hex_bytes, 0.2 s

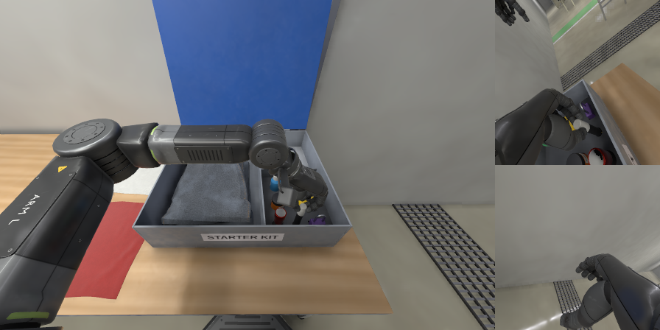R 526 195 273, 20 95 24, 62 -31 73, 78, tips 15 0 124, 21 93 126, 4 93 125, -13 93 122, -27 92 108. L 142 376 235, 0 100 0, -100 0 -4, 11, tips 16 -35 124, 21 -62 125, 4 -60 125, -13 -55 122, -28 -57 109. Base. Head 0 38. Camera 526, 0 69 72, 100 0 0

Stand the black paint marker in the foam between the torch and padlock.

8008008008008008002F280080080080080080080080080080080080080080080080280083A800800800FFF800800800800800800800800800800800800800800800800800800800800
